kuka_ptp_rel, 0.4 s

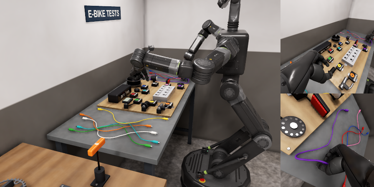R joints -59 121 15 117 57 -43 66, 327 -387 838, -40 -20 -89, 91 -3 -40, 8, tips 37 28 124, 21 58 124, 6 44 73, -10 40 65, -21 39 59. L joints 54 72 -40 77 121 -81 -18, 438 400 1062, -29 -49 -82, -87 50 0, 10, tips 15 -29 125, 15 -64 126, 6 -44 74, -10 -40 66, -21 -39 60. Torso joints 338. Base. Camera 21 1519 1421, 35 -87 -35, -93 -36 -2

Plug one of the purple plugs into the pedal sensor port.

R: PTP_REL {A1 0.21, A2 1.38, A3 0.44, A4 -1.61, A5 2.70, A6 0.75, A7 -1.64}
R: GRIP(10.5)
R: SET_index({index_x -1.6, index_y -0.3, index_z -0.4})
L: GRIP(10.3)
